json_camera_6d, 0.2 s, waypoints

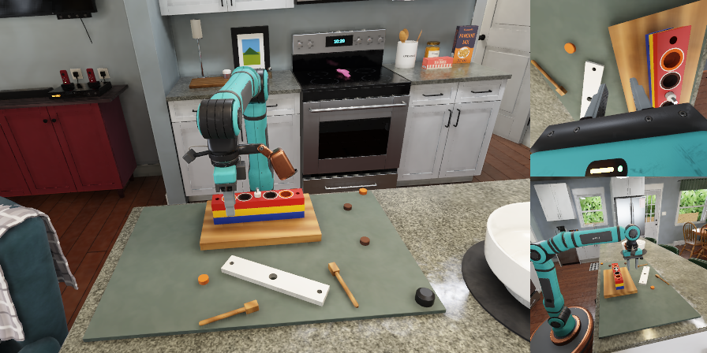R -85 71 840, 6 87 48, -5 -48 87, 40. Base. Camera 610, -5 -88 -48
{"arm": {"position": [-0.085, 0.071, 0.840], "rotation": [-0.997, 0.075, -0.017, -0.051, -0.482, 0.875], "gripper": 0.040}, "base": [0.000, 0.000, 0.000]}

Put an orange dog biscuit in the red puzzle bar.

{"arm": {"position": [-0.119, 0.129, 0.805], "rotation": [-0.997, 0.070, -0.018, -0.049, -0.478, 0.877], "gripper": 0.039}, "base": [0.000, 0.000, 0.000]}
